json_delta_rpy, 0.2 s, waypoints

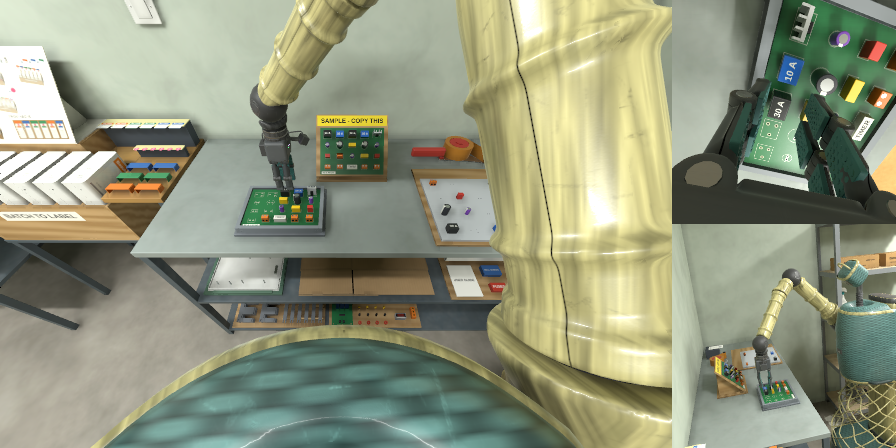R 718 108 89, 0 -1 -100, -100 7 0, 37. Base. Camera 127 -6 553, 65 -5 -76, -7 -100 0

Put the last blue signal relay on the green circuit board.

{"arm": {"position": {"x": -9.0, "y": -28.8, "z": 10.4}, "rotation": {"roll": 0.0, "pitch": 0.1, "yaw": 0.0}, "grip": 0.37}, "base": {"forward": 0.0, "left": 0.1, "turn_left": 0.0}}
